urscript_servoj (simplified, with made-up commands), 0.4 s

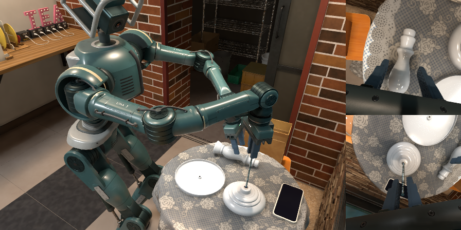R joints 90 21 -81 58 -95 99 -169, 596 -167 979, 0 -1 -100, -42 91 0, 15. L joints 78 19 -94 81 -114 69 52, 557 40 830, 31 -8 -95, -25 -97 0, 58. Torso joints 365. Base. Camera 542 -892 1562, -23 81 -54, 96 27 -1
right: servoj([1.5770, 0.3748, -1.4065, 1.0106, -1.6583, 1.7232, -2.9483])
right: rq_move(221)
left: servoj([1.3688, 0.3347, -1.6414, 1.4183, -1.9965, 1.2022, 0.9154])
left: rq_move(121)
set_torso([0.365])
set_base([0.000, 0.000, 0.0000])

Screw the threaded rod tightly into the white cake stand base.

right: servoj([1.5767, 0.3751, -1.4059, 1.0110, -1.6585, 1.7236, -2.9402])
right: rq_move(255)
